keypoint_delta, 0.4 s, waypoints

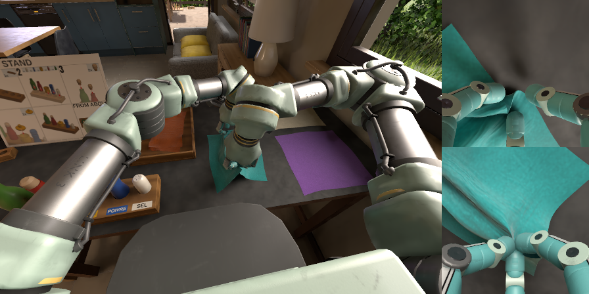R 47 397 288, -6 97 22, 10 22 -97, 1, tips 0 -9 145, 10 2 145, -6 3 144. L 30 453 500, -8 97 23, -10 -24 97, 24, tips 0 20 146, 18 -10 147, -17 -10 146. Base. Head -10 48. Camera 471, 0 75 67, 100 0 0

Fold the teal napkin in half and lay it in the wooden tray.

R501472503502502494501500503t500508495i486496493m509496495 L501503500499498504500501494t500500500i499500500m495495503 B500500500 E500500
